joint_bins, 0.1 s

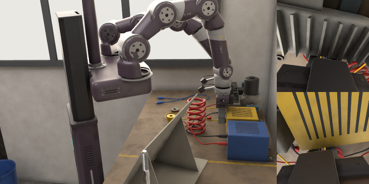R joints 1 47 28 93 1 12 28, 427 -193 836, 0 0 -100, -49 -87 0, 16. L joints -31 76 -2 66 1 41 1, 494 -75 836, -2 0 -100, -50 -87 1, 16. Torso joints 776. Base. Camera -234 -1297 1450, 24 91 -35, 96 -28 -7

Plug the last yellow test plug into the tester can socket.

128 128 128 128 128 128 128 0 128 128 128 128 128 128 128 1 128 128 128 128
